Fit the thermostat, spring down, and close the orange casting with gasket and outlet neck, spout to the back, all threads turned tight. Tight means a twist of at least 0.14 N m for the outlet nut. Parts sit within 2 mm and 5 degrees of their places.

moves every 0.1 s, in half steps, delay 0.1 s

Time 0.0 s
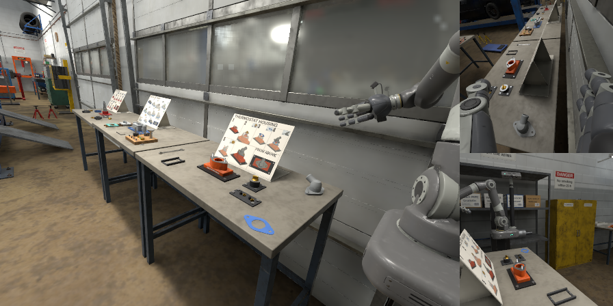C517 R628519482421540546557521579152t500408676i530590678m500590678r470590678e637451372

hold
R499504498502496495500
R497510493505490485500
R493516488509482473500
R492520484511474463500
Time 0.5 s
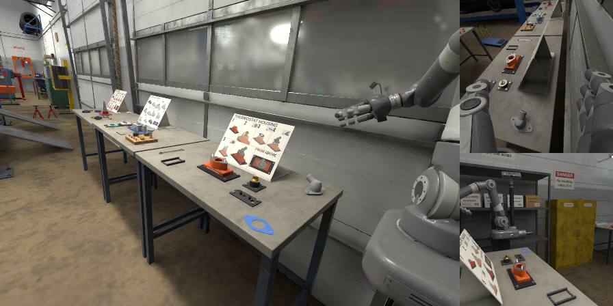C517 R628521481422545543554515583152t500408676i530590678m500590678r470590678e637451372

R490526480515470455500
R489530478515466451500
R486532475516464448500
R486534475517464446500
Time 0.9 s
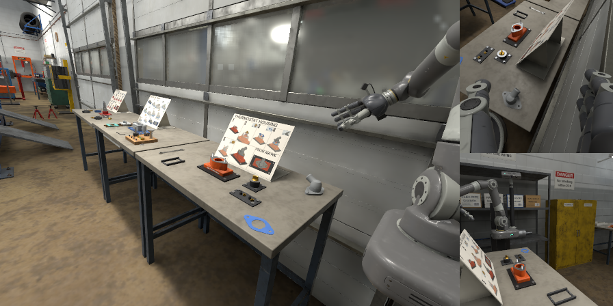C517 R625527476432566532534490594152t500408676i530590678m500590678r470590678e635450369

R485534474517464446500
R485532474515464447500
R485532474515464447500
R486534475517464446500
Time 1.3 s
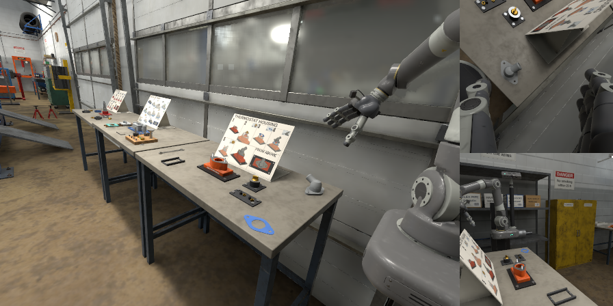C517 R623535470455585526498470595152t500408676i530590678m500590678r470590678e629449362

R485534474518464448500
R485534474516466448500
R487532477514470454500
R488526481512474461500
